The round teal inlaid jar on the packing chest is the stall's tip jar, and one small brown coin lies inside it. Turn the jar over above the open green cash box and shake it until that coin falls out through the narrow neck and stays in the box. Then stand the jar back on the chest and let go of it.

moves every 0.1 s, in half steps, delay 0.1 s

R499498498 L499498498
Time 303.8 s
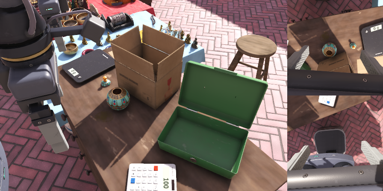C545 R461575311500600500531500405110e408531255 L434591401500600500469500595110e357532387

L500502500501506497500
L503508498501514494500
L510520496506528491500
L517532497513546487500
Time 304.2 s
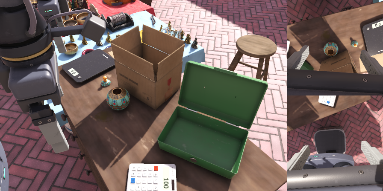C545 R461575311500600500531500405110e408531255 L436594401505600503485498599110e356532387

R497500499 L523542495521562484500
L528552492531570485500
L529556489540572492500
L529560486544572498500
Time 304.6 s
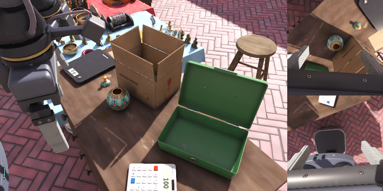C545 R461575311500600500531500405110e408531255 L441604400518597518529477593110e354532387

L528560485546568506500
L527560483551564513500
L527562483555560520500
L527562483555556524500
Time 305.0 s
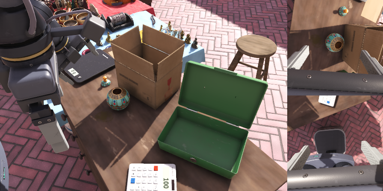C545 R461575311500600500531500405110e408531255 L448619396524587543571454553110e365533386

L528562485556552529500
L526562486556548533500
L528562487559546534500
L530562491560544535500
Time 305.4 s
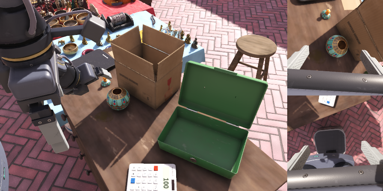C545 R461575311500600500531500405110e408531255 L455635393527565571594467496110e388539378

L528556496558542532500
L525546503555538527500
L521538508548534520500
L518530510541530512500
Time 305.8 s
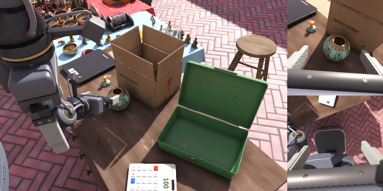C545 R461575311500600500531500405110e408531255 L461644394536543583593491464110e407550367

L512520511529522505500
L508510509517514501500
R497498499 L503504505509506499500
hold
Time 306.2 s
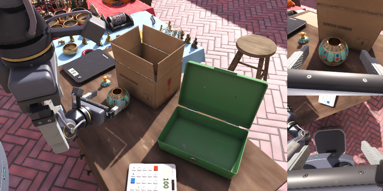C545 R461575311500600500531500405110e408531255 L463647395545531584588500453110e413556363

L500500500500500500500
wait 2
L497498499
hold
L496496500
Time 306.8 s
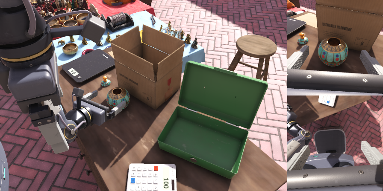C545 R461575311500600500531500405110e408531255 L463647395545531584588500453110e413556363

hold
L496498500
hold
hold
L502506506
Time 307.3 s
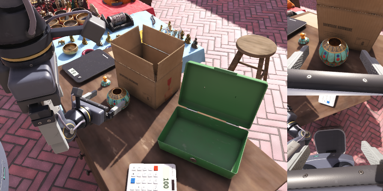C545 R461575311500600500531500405110e408531255 L462647396545531584588500453110e413556363

L506514513
L512526526
L515534535
L517538541
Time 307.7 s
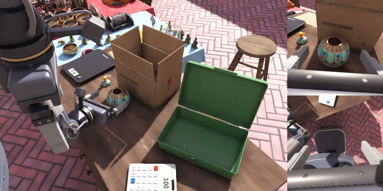C545 R461575311500600500531500405110e408531255 L465651400545531584588500453110e416561365

L519538542
L518530536
L514522529500500500460
L508514521500500500460
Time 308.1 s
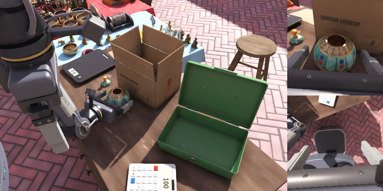C545 R461575311500600500531500405110e408531255 L469659408545531584588500453110e420567368

L506508513500502500460
L502500506500500500460
L498498501500500500460
L497498499500500500490
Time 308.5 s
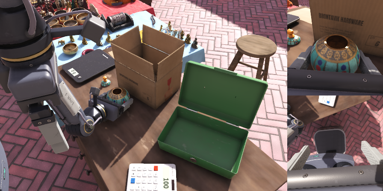C545 R461575311500600500531500405110e408531255 L470661411545531584588500453087e421568369

L497498499499500498490
L497498499499500498490
L499498498500500500500
hold
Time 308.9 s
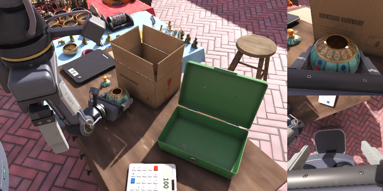C545 R461575311500600500531500405110e408531255 L470661411545531584588500453087e421568369

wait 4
L500498500
hold
hold
hold
L498488497
L497476495
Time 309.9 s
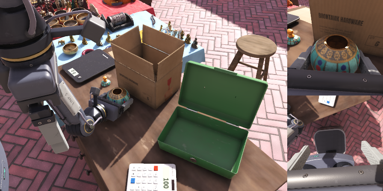C545 R461575311500600500531500405110e408531255 L470660411545531584588500452087e420568369

L501458490501500497500e482470505
L507440481498500494500
L520426468492498484500
L534420457485496472500
